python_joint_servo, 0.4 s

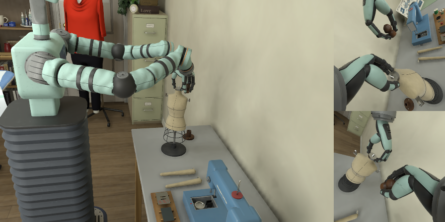R joints 75 45 -50 69 107 -80 13, 612 -155 406, 0 -1 -100, 71 70 0, 15, tips 14 24 104, 18 54 105, 3 49 106. L joints 77 17 -43 56 84 -81 23, 608 -29 369, 1 1 -100, -70 71 0, 27, tips 13 -16 104, 18 -56 105, 4 -57 105. Torso joints 403. Base. Camera 236 -1281 860, 22 87 -43, 97 -22 6
right.servo_j([1.305, 0.787, -0.872, 1.202, 1.864, -1.393, 0.222])
right.gripper.move(0.015)
right.move_thumb(0.014, 0.024, 0.104)
right.move_index(0.018, 0.054, 0.105)
right.move_middle(0.003, 0.049, 0.106)
left.servo_j([1.342, 0.291, -0.757, 0.980, 1.474, -1.414, 0.399])
left.gripper.move(0.027)
left.move_thumb(0.013, -0.016, 0.104)
left.move_index(0.018, -0.056, 0.105)
left.move_middle(0.004, -0.057, 0.105)
torso.move(0.403)
base.move(0.000, 0.000, 0.000)

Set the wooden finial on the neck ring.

right.servo_j([1.305, 0.787, -0.872, 1.203, 1.864, -1.394, 0.223])
right.gripper.move(0.000)
right.move_thumb(0.015, 0.031, 0.102)
right.move_index(0.017, 0.048, 0.103)
right.move_middle(0.003, 0.048, 0.105)
left.gripper.move(0.035)
left.move_thumb(0.013, -0.013, 0.105)
left.move_index(0.018, -0.060, 0.105)
left.move_middle(0.004, -0.061, 0.106)
